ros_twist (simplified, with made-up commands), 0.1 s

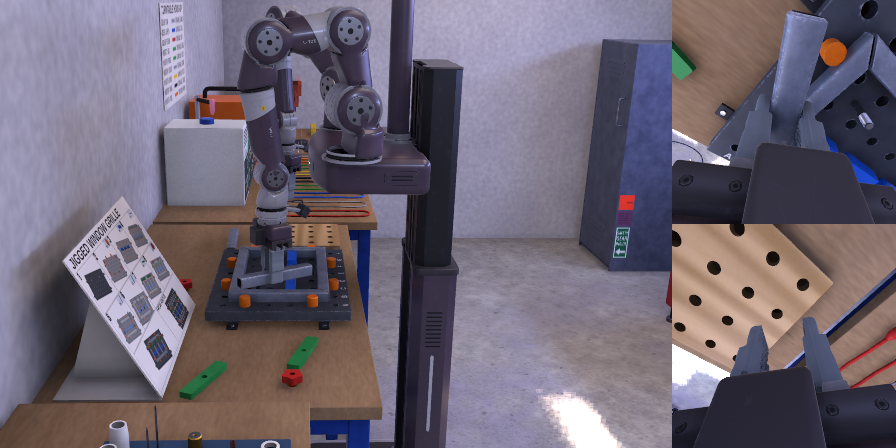R 225 -409 127, 0 0 -100, 77 -64 0, 35. L 232 230 111, 0 1 -100, 50 -87 -1, 25. Base. Camera 161 1751 692, -4 -96 -29, -100 4 2

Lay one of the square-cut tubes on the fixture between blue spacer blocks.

right_twist: {linear: {x: 0.001, y: -0.005, z: -0.002}, angular: {x: 0.00, y: 0.00, z: 0.00}}
right_gripper: {position: 0.035}
left_twist: {linear: {x: 0.009, y: -0.226, z: 0.000}, angular: {x: 0.02, y: 0.03, z: -0.83}}
left_gripper: {position: 0.000}
cmd_vel: {linear: {x: 0.000, y: 0.000}, angular: {z: 0.00}}
